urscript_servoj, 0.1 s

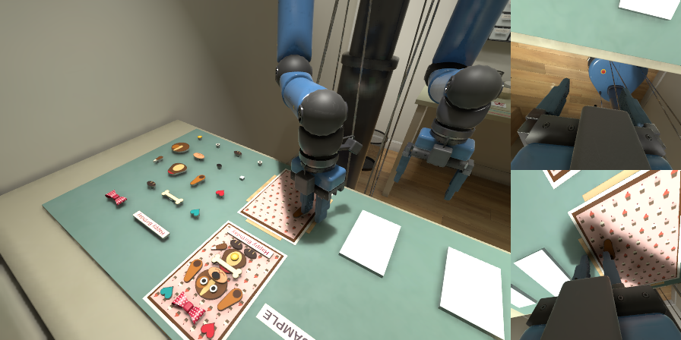R joints -29 14 88 5 -100 53, 462 16 30, -2 8 -100, -39 -92 -7, 27. L joints 0 -24 130 0 -106 -9, 283 216 54, 0 0 -100, -15 -99 0, 94. Torso joints 755. Base. Camera 866 81 423, -72 -37 -59, -47 89 1
servoj([-0.5041, 0.2431, 1.5279, 0.0817, -1.7481, 0.9244]) # right
rq_move(181) # right
servoj([0.0041, -0.4161, 2.2753, -0.0002, -1.8570, -0.1559]) # left
rq_move(0) # left
set_torso([0.755])
set_base([0.000, 0.000, 0.0000])

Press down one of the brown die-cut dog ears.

servoj([-0.5247, 0.2487, 1.5251, 0.0425, -1.7581, 0.9377]) # right
servoj([0.0052, -0.4162, 2.2755, 0.0000, -1.8570, -0.1569]) # left
set_base([0.000, 0.000, 0.0001])
